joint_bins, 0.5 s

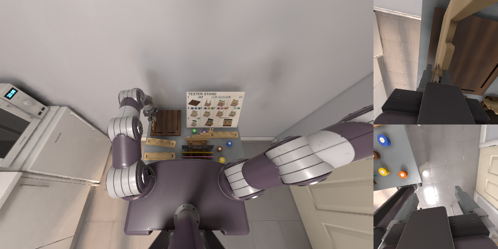R joints 72 25 29 102 0 24 -72, 174 -529 239, 0 0 -100, 0 -100 0, 94. L joints 9 72 15 59 0 34 -9, 545 266 77, 0 0 -100, 0 -100 0, 22. Torso joints 863. Base. Head 0 60. Camera 9 -1 922, 50 0 -87, 0 -100 0

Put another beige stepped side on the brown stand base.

128 128 128 128 128 128 128 255 126 87 131 156 127 138 125 59 128 128 128 128 128 128
